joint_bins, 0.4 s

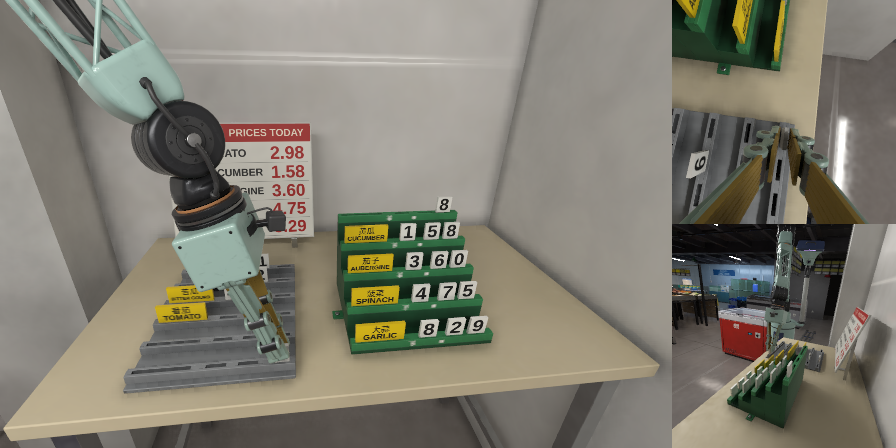R joints -18 32 120 -20 14 37, 738 199 56, 28 0 -96, 0 -100 0, 14. Torso joints 24. Base. Camera 783 -219 456, 11 90 -41, 99 -12 1

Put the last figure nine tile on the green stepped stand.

128 127 128 129 129 127 0 128 128 128 128
